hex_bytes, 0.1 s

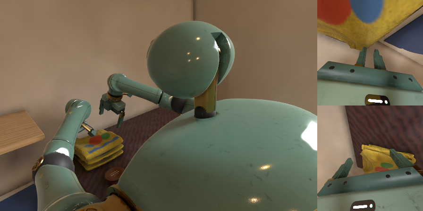R -263 354 815, -36 90 23, 77 43 -47, 110. L -430 409 701, -51 83 25, -42 1 -91, 22. Base. Camera 487, -2 35 94, 100 6 0

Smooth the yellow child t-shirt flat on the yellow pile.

8008008008008008000127E98047CB7F57F97F8CD2800800800
